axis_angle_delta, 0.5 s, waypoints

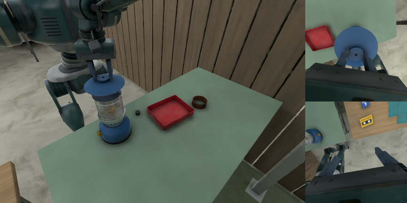R 323 -446 453, 0 0 -100, 0 -100 0, 110. L 409 -16 303, 0 0 -100, -56 -83 0, 43. Base. Camera 858 -179 570, -58 50 -65, 65 76 0

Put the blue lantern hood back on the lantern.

right position: 0.0 0.0 -0.1
left position: 0.0 0.0 -1.1; rotation: 0.16 0.29 -0.94 0.8; gripper: 3.7
base: 0.0 0.0 0.0
